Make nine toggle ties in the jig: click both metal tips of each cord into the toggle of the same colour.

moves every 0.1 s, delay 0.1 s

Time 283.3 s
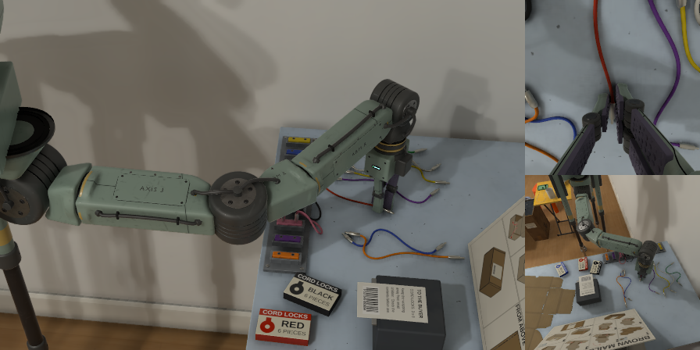C540 R559748529500600500558500582007e490701474

hold
hold
hold
R499495500
R497488501499496498500
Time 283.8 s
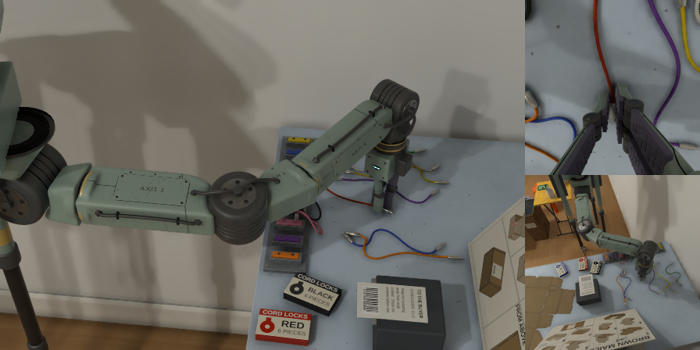C540 R559748529500600500558500582007e490701474

R493481503498484493500
R489479504497472489500
R486479505494462486500e495490473
R483482507491456484500e494490473
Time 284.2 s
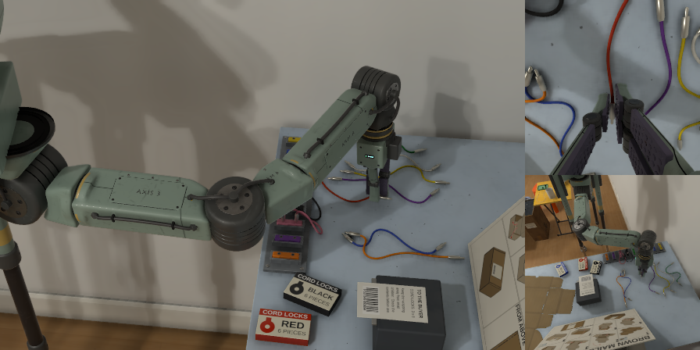C540 R556740531513599498531497595007e489699468

R482486508488455484500e493490475
R482488507486456484500e493488478
R483490507483457485500e493486481
R483491507481458485500e493486483
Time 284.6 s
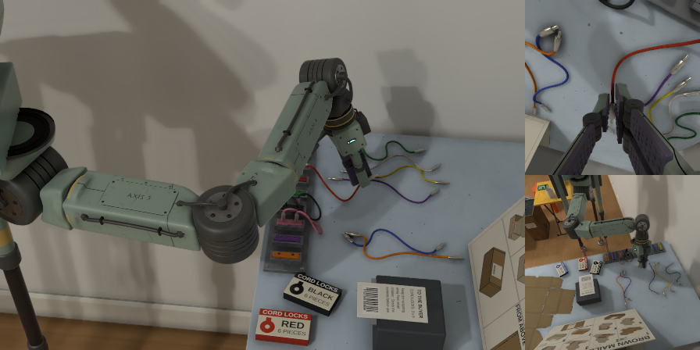C540 R548734534539592497467517593007e486694457

R482492507478458484500e492481483
R483493506477460483500e492480486
R483493507474461483500e492476489
R483494507473464483500e493475495
